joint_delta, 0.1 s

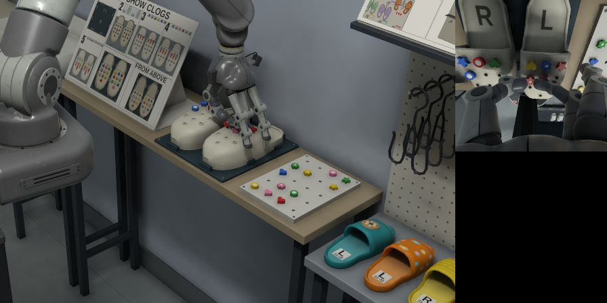R joints -33 40 -29 106 15 49 57, 586 92 78, 0 0 -100, 15 -99 0, 10, tips 0 -19 158, 30 100 173, 0 14 160, -30 100 174. Torso joints 774. Camera -350 -1234 941, 50 71 -50, 83 -56 4

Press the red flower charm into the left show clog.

R503504503501506492499490t500503498i500501500m500496499r500500500
